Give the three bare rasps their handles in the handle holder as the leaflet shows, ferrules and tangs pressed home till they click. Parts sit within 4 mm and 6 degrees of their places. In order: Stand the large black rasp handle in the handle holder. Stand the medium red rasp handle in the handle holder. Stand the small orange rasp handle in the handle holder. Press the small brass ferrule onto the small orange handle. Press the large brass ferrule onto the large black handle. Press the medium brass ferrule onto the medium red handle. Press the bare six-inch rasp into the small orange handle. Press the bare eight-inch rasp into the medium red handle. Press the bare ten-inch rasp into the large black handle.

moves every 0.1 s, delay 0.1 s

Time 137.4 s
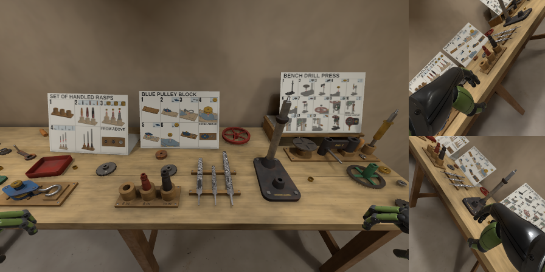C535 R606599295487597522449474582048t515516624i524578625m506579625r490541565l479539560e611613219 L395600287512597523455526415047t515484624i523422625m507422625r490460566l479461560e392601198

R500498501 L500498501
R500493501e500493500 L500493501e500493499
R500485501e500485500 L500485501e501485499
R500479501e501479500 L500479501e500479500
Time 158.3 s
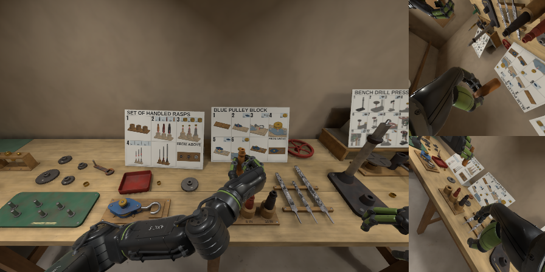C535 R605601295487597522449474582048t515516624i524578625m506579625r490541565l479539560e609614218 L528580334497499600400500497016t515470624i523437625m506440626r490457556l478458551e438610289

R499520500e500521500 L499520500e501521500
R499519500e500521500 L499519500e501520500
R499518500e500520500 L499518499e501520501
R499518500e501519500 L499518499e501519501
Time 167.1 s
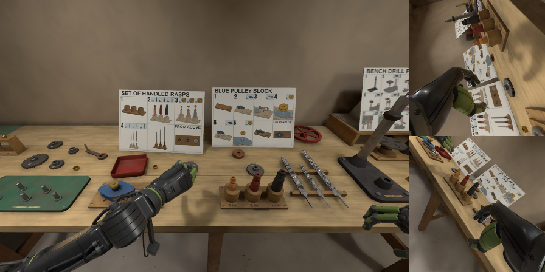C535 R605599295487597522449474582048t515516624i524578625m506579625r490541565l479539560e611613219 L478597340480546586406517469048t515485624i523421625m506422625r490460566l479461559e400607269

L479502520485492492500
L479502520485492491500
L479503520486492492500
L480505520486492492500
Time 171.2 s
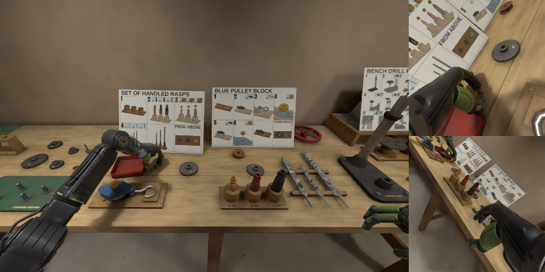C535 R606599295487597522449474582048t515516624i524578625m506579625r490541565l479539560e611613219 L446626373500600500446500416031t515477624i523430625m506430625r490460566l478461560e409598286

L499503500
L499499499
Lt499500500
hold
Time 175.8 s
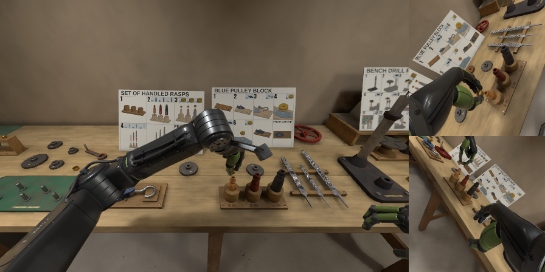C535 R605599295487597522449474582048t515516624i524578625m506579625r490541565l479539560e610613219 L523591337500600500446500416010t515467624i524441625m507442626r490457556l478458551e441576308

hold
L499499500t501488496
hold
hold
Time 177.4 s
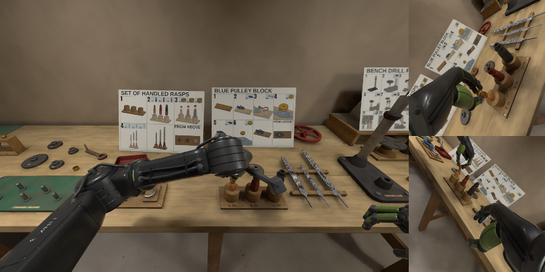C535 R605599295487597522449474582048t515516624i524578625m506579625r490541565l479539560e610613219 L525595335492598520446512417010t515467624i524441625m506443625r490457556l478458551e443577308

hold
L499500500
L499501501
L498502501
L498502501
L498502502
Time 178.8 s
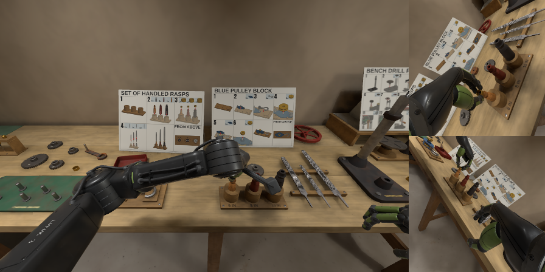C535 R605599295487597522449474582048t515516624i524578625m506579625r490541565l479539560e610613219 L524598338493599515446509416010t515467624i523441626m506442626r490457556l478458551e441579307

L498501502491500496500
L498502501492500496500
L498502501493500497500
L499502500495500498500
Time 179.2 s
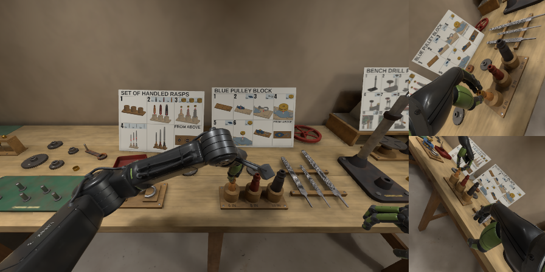C535 R605599295487597522449474582048t515516624i524578625m506579625r490541565l479539560e610613219 L524600338498600504446503416010t515467625i523441626m506442626r490457556l478458551e441580306

L499502500497500499500
L499503499
L499503499
L499503499t501487496i499507497m500506498
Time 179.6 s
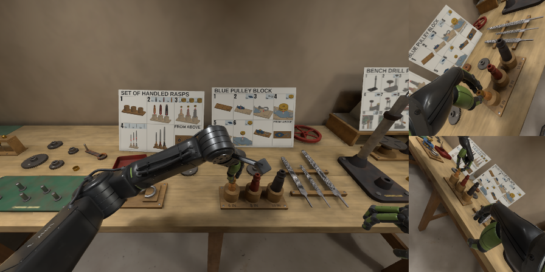C535 R605599295487597522449474582048t515516624i524578625m506579625r490541565l479539560e610613219 L524601338499600500446500416010t515467625i523441626m506442626r490457556l478458551e440581306

L499499500t502484495i499509497m500507497
Li499508497
hold
hold
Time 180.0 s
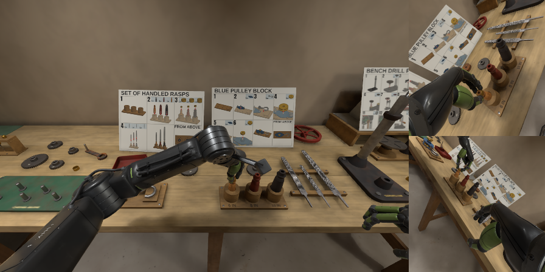C535 R605599295487597522449474582048t515516624i524578625m506579625r490541565l479539560e610613219 L524601338499600500446500416010t515467625i524442625m506442626r490457556l478458551e441581306

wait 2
Lt501490497i499505498m500504498
Lt500498500i500501500m500501500
Lt500502500i500498500m500498500
Lt500504500i500496500m500496500
Lt500507500i500492500m500491500r500501501l500501501
Lt500507500i500492500m500490500r500501502l500500503
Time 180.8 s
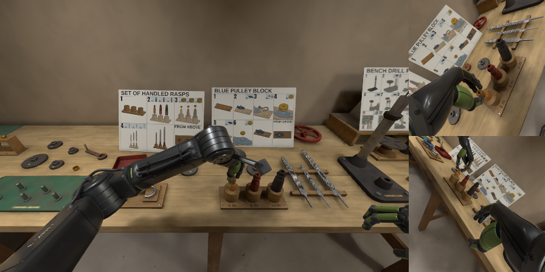C535 R605599295487597522449474582048t515516624i524578625m506579625r490541565l479539560e610613219 L524601338499600500446500416023t515473625i524435625m506435626r490458557l478458551e441581306

Lt500503500i500495500m500494500r500502506l500501504
Lr500501504l501502506
Lm500501499r500501507
Ll501500502
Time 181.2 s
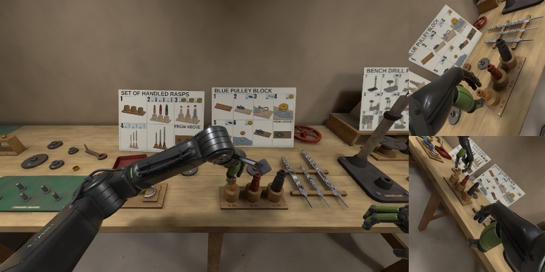C535 R605599295487597522449474582048t515516624i524578625m506579625r490541565l479539560e610613219 L524601338499600500446500416027t515475625i524432625m506432625r490459564l478460558e441581306

Lr500501503l500500502
Lr500500501l500500501
hold
Ll501501501
hold
L499494499
L498483499
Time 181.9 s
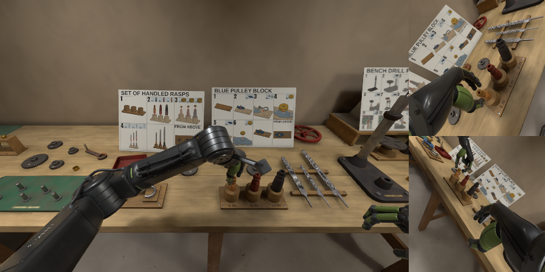C535 R605599295487597522449474582048t515516624i524578625m506579625r490541565l479539560e610613219 L524600338499600500446500416027t515475625i524432625m506432625r490460566l479461560e441581306

L493473501t500509499i500491500m500491500
L478470504t500510499i500490500m500489500
L464473506e471477502
L454479509e459479498
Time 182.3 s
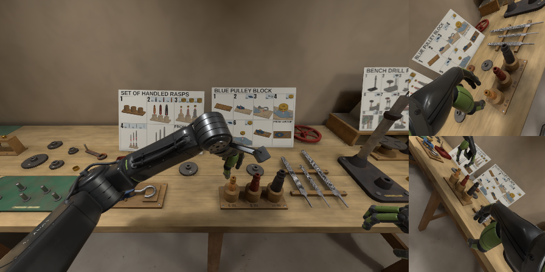C535 R605599295487597522449474582048t515516624i524578625m506579625r490541565l479539560e610613219 L515588339499600501446500416046t514484624i524423625m506422625r490460566l479461560e434573307

L449485510e459489493
L448489510
L448491510
L448493510
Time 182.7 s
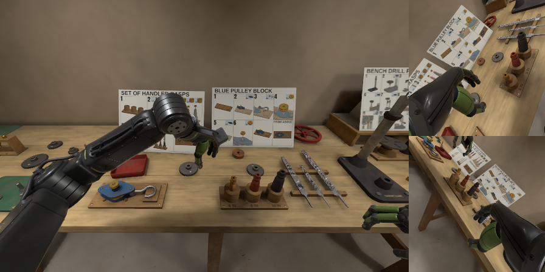C535 R605599295487597522449474582048t515516624i524578625m506579625r490541565l479539560e611613219 L496584343499600501446500416047t514484624i524422625m506421625r490460566l479461560e416571302

L448495510
L448497510500499501500
L447499510500497501500
L447500510500495500500
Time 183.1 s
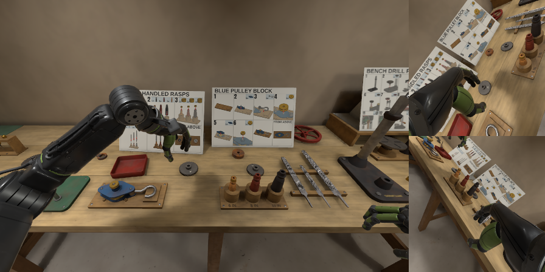C535 R605599295487597522449474582048t515516624i524578625m506579625r490541565l479539560e611613219 L474582347499600501447500415047t514484624i524422625m506421625r490460566l479461560e402572294

L447501510500493500500
L447502510500492500500
L448504510500492500500
L448506510500493500500
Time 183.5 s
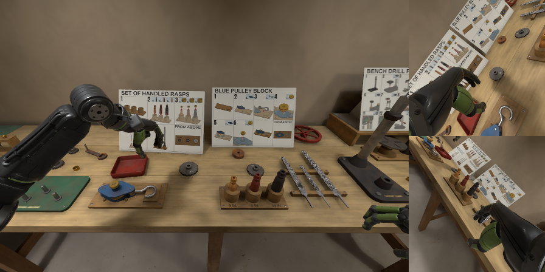C535 R606599295487597522449474582048t515516624i524578625m506579625r490541565l479539560e611613219 L448583352499600501458500409047t514484624i524422625m506421625r490460566l479461560e391572284

L448507510500493500500
L449507510500492500500
L449509510500492500500
L449510510500492500500
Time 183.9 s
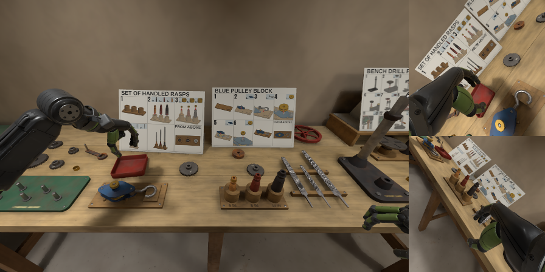C535 R606599295487597522449474582048t515516624i524578625m506579625r490541565l479539560e611613219 L426587356500600500468500405047t514484624i524422625m506421625r490460566l479461560e384573275

L449511510500493500500
L450512510500493500500
L450514510500492500500
L451515510500492501500
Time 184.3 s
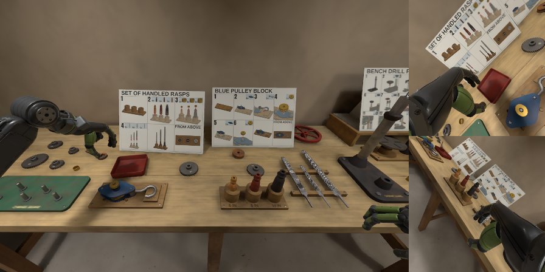C535 R606599295487597522449474582048t515516624i524578625m506579625r490541565l479539560e611613219 L406592359500600500478500403047t514484624i524422625m506421625r490460566l479461560e381573269

L451517510500492501500
L452518510501493500500
L453520509501493500500
L454522509500492500500
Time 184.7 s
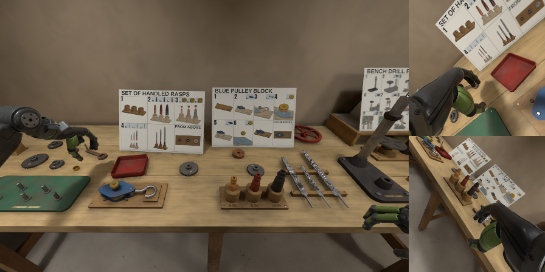C535 R606599295487597522449474582048t515516624i524578625m506579625r490541565l479539560e611613219 L382601364500600500490500400047t514484624i524422625m506421625r490460566l479461560e380574268

L456523509500492501500
L460525509500493501500
L466526507500494500500
L475523505501495500500
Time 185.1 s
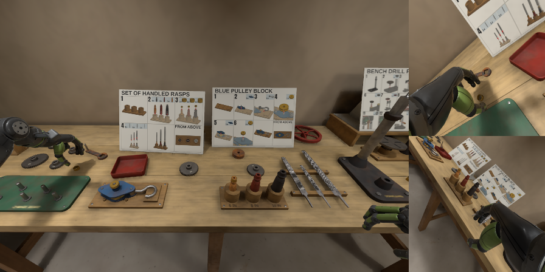C535 R606599295487597522449474582048t515516624i524578625m506579625r490541565l479539560e611613219 L366611366500600499500499400047t514484624i524422625m506421625r490460566l479461560e383575272

L484516504501496501500
L493508502
L499501500
hold
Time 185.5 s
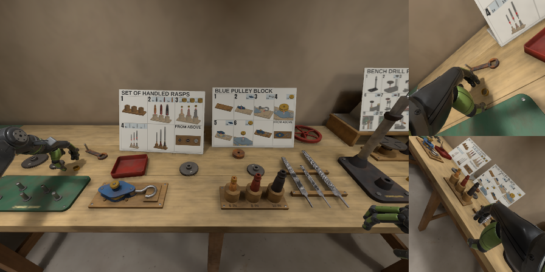C535 R606599295487597522449474582048t515516624i524578625m506579625r490541565l479539560e611613219 L360617368500600500504500400047t514484624i524422625m506421625r490460566l479461560e384576274

hold
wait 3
L501499500
L502498500
hold
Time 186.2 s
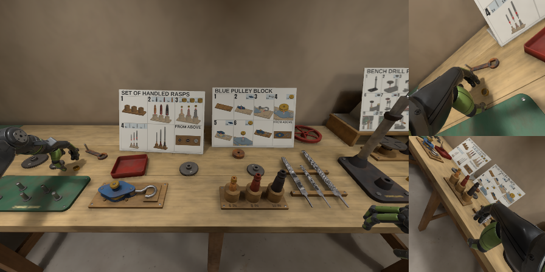C535 R606599295487597522449474582048t515516624i524578625m506579625r490541565l479539560e611613219 L360617368500600500504500400047t514484624i524422625m506421625r490460566l479461560e384576274

hold
Lt501496500i500504500m500503500
L500501501t501495500i500505500m500504500
L501503502m500504500
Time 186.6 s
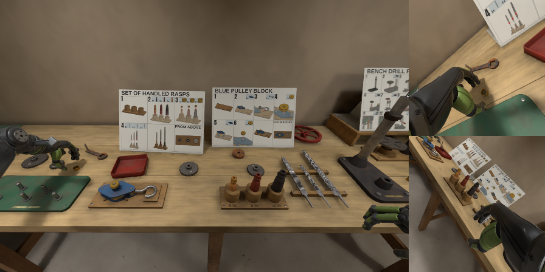C535 R606599295487597522449474582048t515516624i524578625m506579625r490541565l479539560e611613219 L360617368500600500504500400042t515481624i524425625m506424625r490460566l479461560e384576274

L501504502m500501500
L501504502m500502500
L501503503t500497500i500503500
L501503503t500500501i500501500
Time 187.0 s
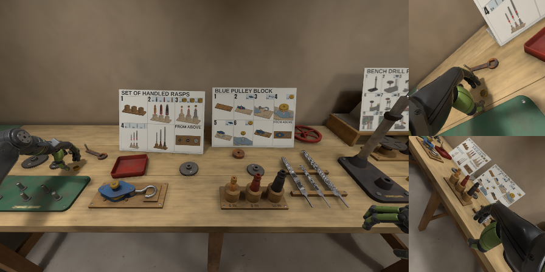C535 R606599295487597522449474582048t515516624i524578625m506579625r490541565l479539560e611613219 L360619369500600500504500400036t515478624i524428625m506427625r490460566l479461560e386577275

L501504502
L502504502i500499500
L501504501i500499500
L500504501
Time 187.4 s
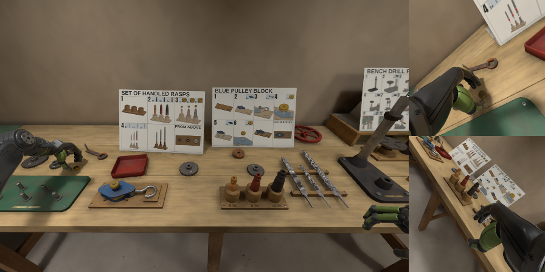C535 R606599295487597522449474582048t515516624i524578625m506579625r490541565l479539560e611613219 L361621370500600500504500400037t515480625i524427625m506427625r490460566l479461560e386578276

L500504501
L501504500
L501504499
L500503499
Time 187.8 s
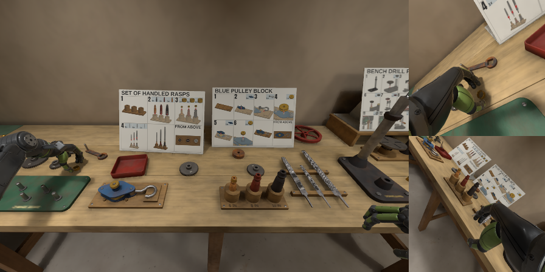C535 R606599295487597522449474582048t515516624i524578625m506579625r490541565l479539560e611613219 L361623370500600500504500400037t515480625i524427625m506427625r490460566l479461560e387578276

L500503500
L500503500
L500502500
L501502500
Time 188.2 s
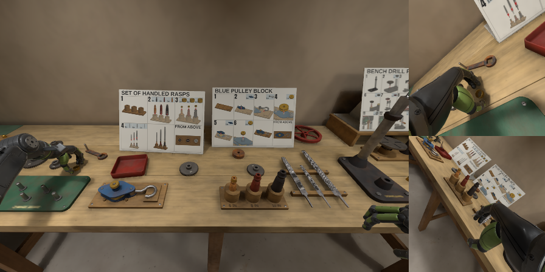C535 R606599295487597522449474582048t515516624i524578625m506579625r490541565l479539560e611613219 L360625370500600500504500400037t515480625i524427625m506427625r490460566l479461560e387579277

L501502500
L500502500
L500499500
hold
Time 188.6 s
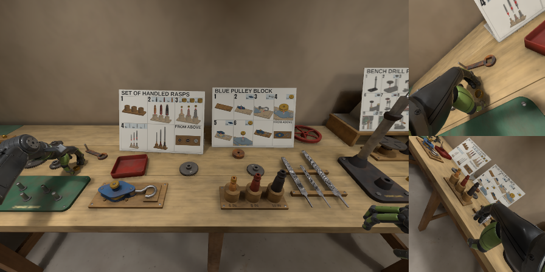C535 R606599295487597522449474582048t515516624i524578625m506579625r490541565l479539560e611613219 L361625370500600500504500400037t516480625i524427625m506427625r490460566l479461560e388579277

hold
L500499499
hold
Lt499500499
hold
L499498500
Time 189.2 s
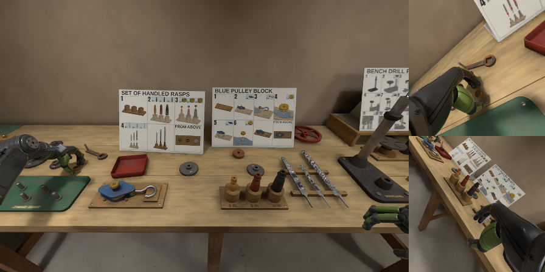C535 R606599295487597522449474582048t515516624i524578625m506579625r490541565l479539560e611613219 L361625370500600500504500400037t515480624i524427625m506427625r490460566l479461560e387579277

L499498499t500496500i500505500m500504500
L500498499
Li500505500m500504500
Lt500497500i500505500m500504500
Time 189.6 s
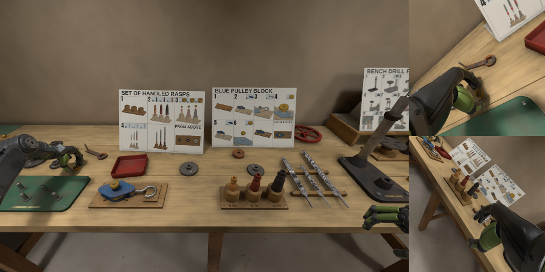C535 R606599295487597522449474582048t515516624i524578625m506579625r490541565l479539560e611613219 L360625370500600500504500400029t515476624i524432625m506431625r490460566l479461560e387579276

Lt500497500i500505500m500504500
Lt500497500i500505500m500504500
Lt500496500i500506500m500504500
Lt500496500i500506500m500504500
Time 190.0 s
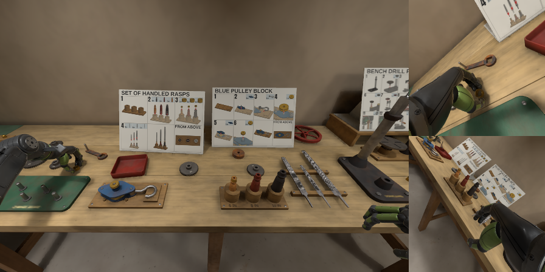C535 R606599295487597522449474582048t515516624i524578625m506579625r490541565l479539560e611613219 L360625370500600500504500400020t515473624i524438626m506436625r490460566l479461560e387579276

Lt500496500i500506500m501504500
Lt500501500i499501499m501504500
Lt500496499i499503499m500501500
Lt501489497i499506498m499503498r500500498l500499498
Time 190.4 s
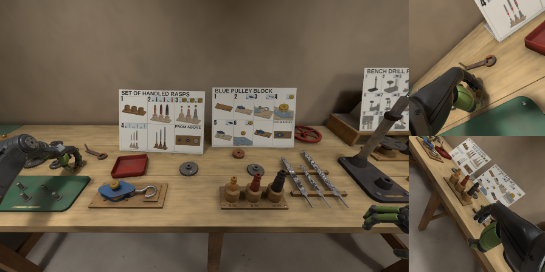C535 R606599295487597522449474582048t515516624i524578625m506579625r490541565l479539560e611613219 L360625370500600500504500400017t515472624i524441626m506439625r490460566l479461560e387579276

Lt502483495i499508497m499505497r500500497l501500497
Lt502487497i499506498m500504498r500500497l501500497
Li498507498m500505498r500500497l501500497
Lt501487497r500500497
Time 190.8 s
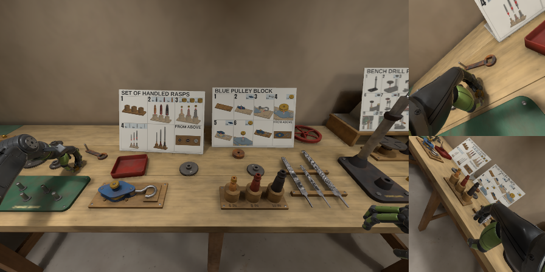C535 R606599295487597522449474582048t515516624i524578625m506579625r490541565l479539560e611613219 L360625370500600500504500400015t515470624i524442626m506439625r490460562l479461556e387579276

Lm500506498r500500497l500500498
Lr500500497l500500498
Ll500500498
L500497500t502486496i498508497r500499498l500499498
